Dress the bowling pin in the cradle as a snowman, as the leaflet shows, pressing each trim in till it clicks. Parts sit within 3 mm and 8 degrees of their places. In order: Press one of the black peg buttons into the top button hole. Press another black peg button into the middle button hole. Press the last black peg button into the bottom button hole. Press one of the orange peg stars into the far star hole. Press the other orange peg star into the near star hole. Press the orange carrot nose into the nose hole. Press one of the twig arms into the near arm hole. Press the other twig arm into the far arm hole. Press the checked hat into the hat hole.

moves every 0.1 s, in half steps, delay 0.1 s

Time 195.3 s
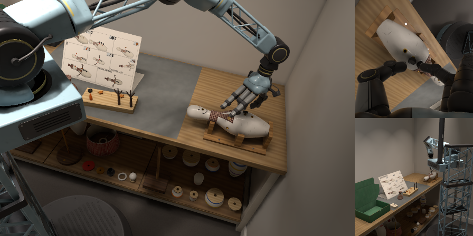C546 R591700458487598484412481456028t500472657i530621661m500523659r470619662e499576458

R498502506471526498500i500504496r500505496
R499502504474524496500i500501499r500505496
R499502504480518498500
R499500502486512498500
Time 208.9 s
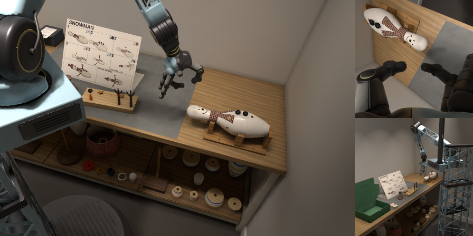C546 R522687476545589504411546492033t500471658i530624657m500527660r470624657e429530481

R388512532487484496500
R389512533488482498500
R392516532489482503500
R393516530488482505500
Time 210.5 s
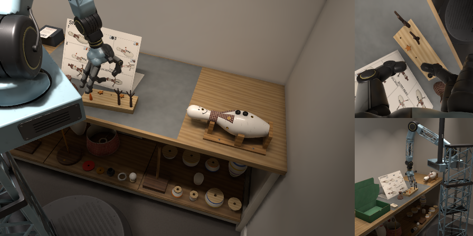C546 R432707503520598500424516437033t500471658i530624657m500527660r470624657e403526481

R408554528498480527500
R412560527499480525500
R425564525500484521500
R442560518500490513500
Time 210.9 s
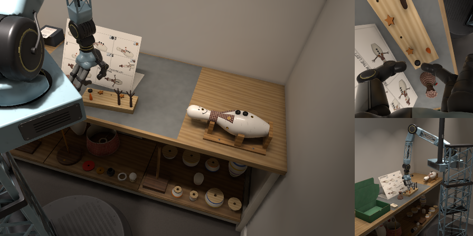C546 R412719509504600500433503426033t500471658i530624657m500527660r470624657e415535486

R464550510500494506500
R482534503501498504500
R496520501
R500510500
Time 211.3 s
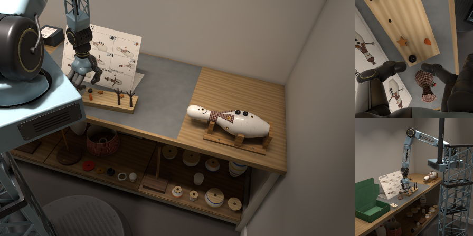C546 R405728510500600499436500424033t500471658i530624657m500527660r470624657e416545490

R498506501
hold
hold
hold
hold
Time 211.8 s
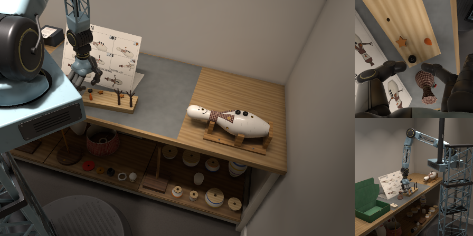C546 R405730511500600500435500424033t500471658i530624657m500527660r470624657e416547491

hold
R502512499
R504524499
R504528499
R502526501
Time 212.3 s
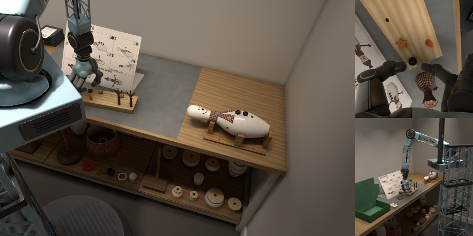C546 R406733511500600500435500424033t500471658i530624657m500527660r470624657e416549492

R501522498
R500518500
R500512500
hold
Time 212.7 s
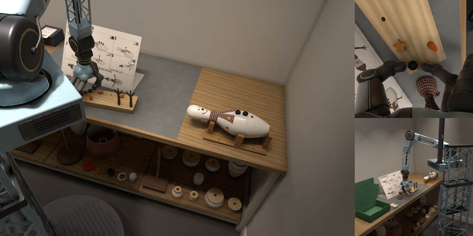C546 R406737511500600500435500424033t500471658i530624657m500527660r470624657e414553493

hold
Rt500504500m500499500
Rt500507500m500495500
Rt500510500m500492500
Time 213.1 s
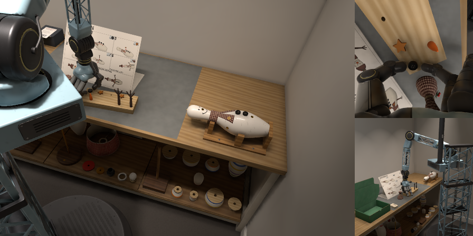C546 R406737511500600500435500424031t500472657i530624657m500527660r470624657e414554494

Rt500511500m500489500
Rt500502500m500496500
Rt500497499i500498502m500500499r500498502
R499502498t500497499i500494505m500499498r500493506
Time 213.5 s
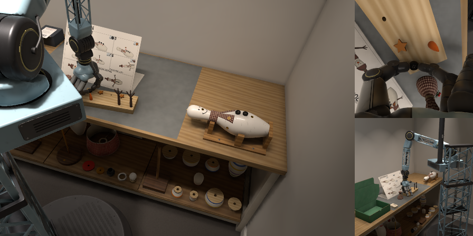C546 R406737511500600500435500424018t500478658i530624657m500520660r470624657e414553494

R499496498i500493506
R501488498t500503500i500492506m500496499r500492506
R500484500i500492506r500492506
R500484500i500492506r500492506
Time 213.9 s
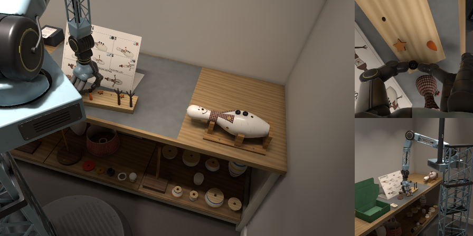C546 R406736511500600500435500424018t500477657i530616664m500518658r470617663e414553493

R500482500t500503500i500492505m500498500r500492505
R502478499t500502501i500512490m500500502r500512491
R502474499t500504501i500514489m500498502
R500480500t500504501m500497502
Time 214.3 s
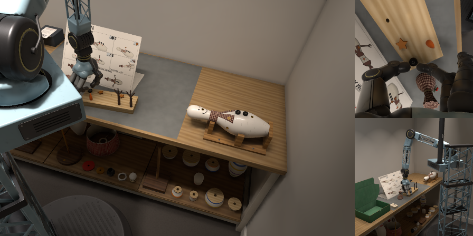C546 R406732511500600500435500424013t500480657i530616664m500516659r470616664e415549492

Rt500501500m500499500
Rt500502499i500499501m500496498r500499501
Rt500502500i500500499m500499500r500501499
Rt500501500m500500501
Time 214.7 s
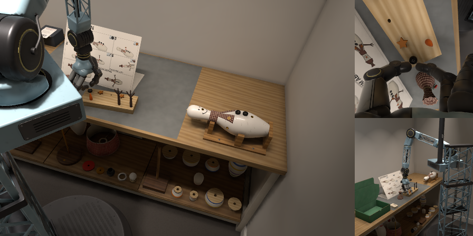C546 R406730511500600500435500424007t500483658i530624658m500513659r470624658e417547491

R498500499t500496500m500506501
Rt500489500i500505496m500512500
Rt500488500i500505496m500513500
hold
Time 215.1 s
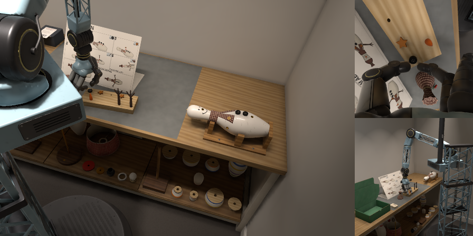C546 R406730511500600500435500424018t500478658i530621660m500520660r470623659e416547491

hold
Rt500497500
hold
hold
hold
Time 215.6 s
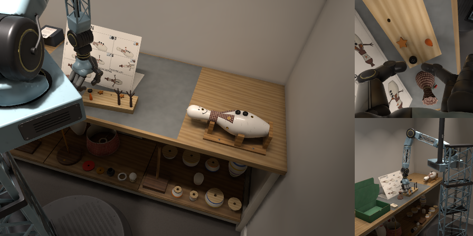C546 R406730511500600500435500424033t500471658i530625657m500527660r470623659e416547491

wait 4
R501500498
hold
hold
hold
R501510498
R501522498
R501528498
R500524500
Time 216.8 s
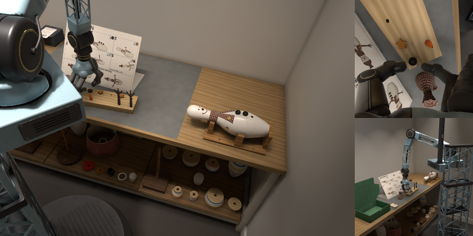C546 R406732510500600500435500424033t500471658i530625657m500527660r470623659e415549492

R498520499
R498518499
R501512498
hold
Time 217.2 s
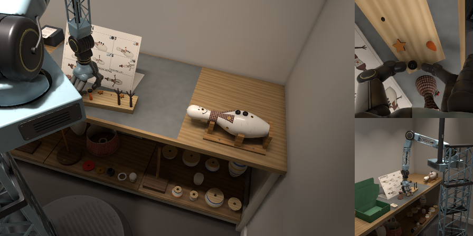C546 R405737510500600500435499424033t500471658i530625657m500527660r470623659e414553493

hold
Rt500503500m500499500
Rt500506500m500495500
Rt500510500m500492500
Rt500511501m500489501
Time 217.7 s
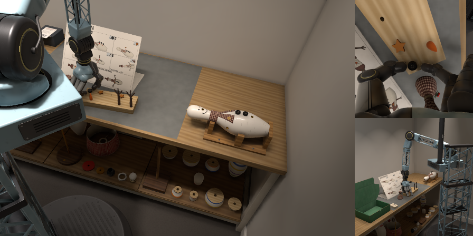C546 R406737510500600500435500424030t500472657i530625657m500526660r470623659e413554494

R500502500t500499500m500496500
Rt500499499i500498502m500498498r500500499
Rt500502497i500494505m500493495r500496503
Rt500506496i500492506m500490493r500493506
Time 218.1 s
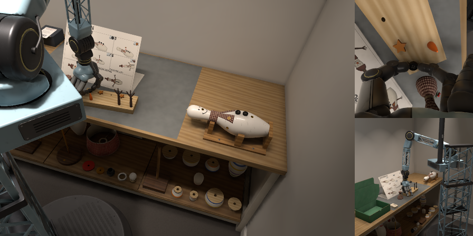C546 R406737510500600500435500424019t500476657i530625657m500519660r470622659e414554494

Ri500492506m500491495r500493506
R499494498t500509497i500492506m500488495r500494504
R500488500i500492505r500495504
R500484500t500509497i500492505r500496503
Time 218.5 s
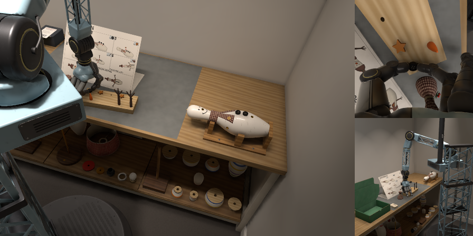C546 R406737510500600500435500424017t500477656i530616664m500517658r470612667e413554494

R500482500t500509496i500492505m500487494r500494504
R501480498i500492505r500497502
R501478498t500509496i500492505r500499500
R500476500i500492504r500499500
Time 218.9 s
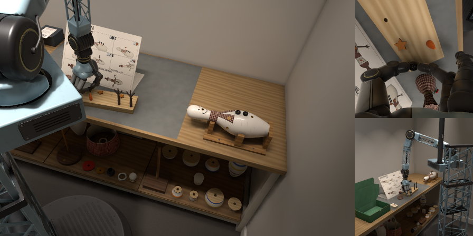C546 R406734510500600500435500424016t500478657i530606670m500518659r470606671e415550492

R500476500i500492504r500498501
R500484500i500494503r500495503
hold
hold
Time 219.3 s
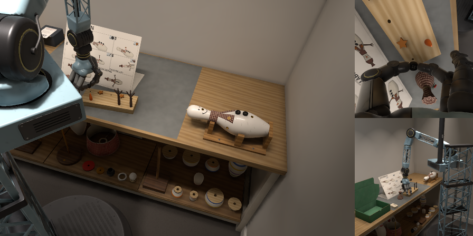C546 R406729510500600500435500424016t500479657i530597675m500518659r470605672e416546491

hold
R507482496
R519460493501500498500
R541442488501500490500
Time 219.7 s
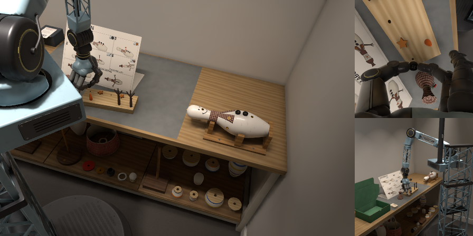C546 R406728510500600500435500424016t500479657i530595676m500518659r470602674e417545490

R560436481500500481500
R575438475499500477500
R588442473500500473500
R595448471501500471500
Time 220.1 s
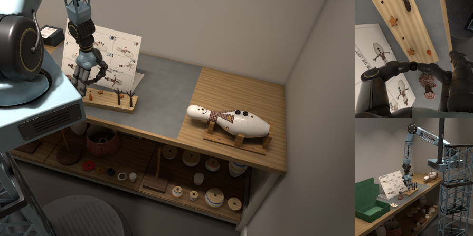C546 R418715507510599500436507424016t500479657i530595676m500518659r470602674e412533485

R595452471498500472500
R597456469497500474500
R604462469499500475500
R602464468501500477500
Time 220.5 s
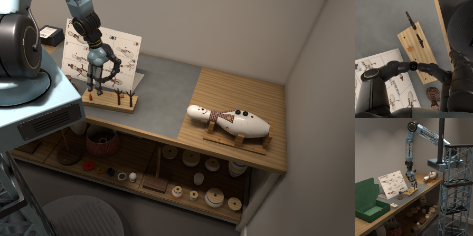C546 R438705500528596500438518423016t500479657i530595676m500518659r470602674e399526481

R599466470500500479500
R606468470499500483500
R608472468498500485500
R606472468500500487500
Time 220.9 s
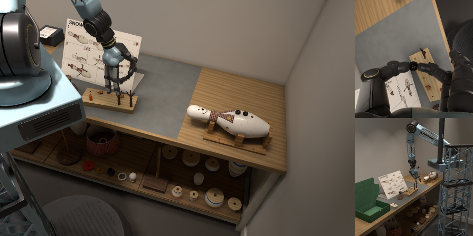C546 R457698495540592500441526423016t500479657i530595676m500518659r470602674e388528481

R606474468501500490500
R606476468500500492500e492544520
R609480466500500494500e516538522
R610480469e542528521
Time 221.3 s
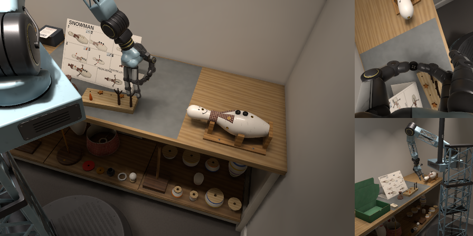C546 R482692487546589500443530423016t500479657i530595676m500518659r470602674e385535484

R610482469500500500500e564518517
R610482469501500502500e589504511
R611486467501500504500e604496503
R611486467500500508500e599504503
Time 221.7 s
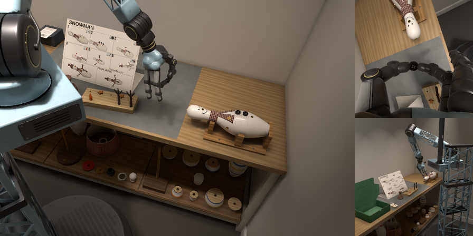C546 R505688481546589500443530423016t500479657i530595676m500518659r470602674e400538487

R611488467501500511500e606504497
R607490470500500513500e617498488
R608492468502500515500e619500482
R610494469500500519500e614514483
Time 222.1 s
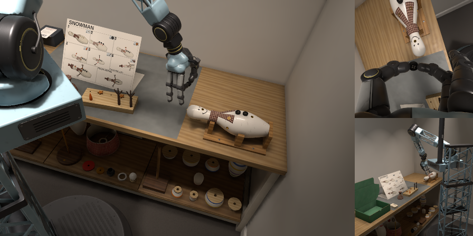C546 R528686474540592500441525423016t500479657i530595676m500518659r470602674e423538486

R611496467500500521500e612530484
R612500468499500523500e614542483
R614502468501500525500e620548476
R614506468502500528500e628554466
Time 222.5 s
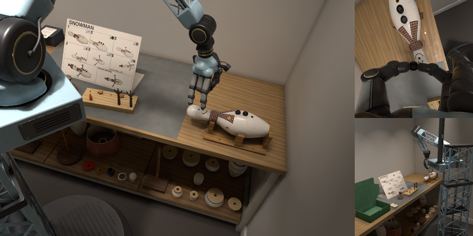C546 R551685467526597499438516423016t500479657i530595676m500518659r470602674e446544483

R612508468501500530500e633562455
R606512468501498530500e629568448
R601516470502498528500
R589520475503500526500
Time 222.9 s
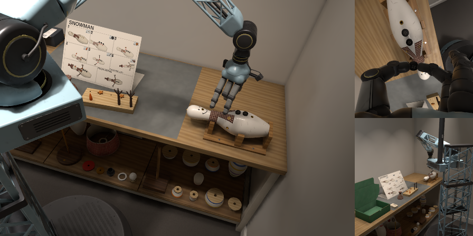C546 R574687460505600498436501423016t500479657i530595676m500518659r470602674e473557475

R578522478503500524500
R571524480504500522500
R566530483503500518500
R557540484503500511500
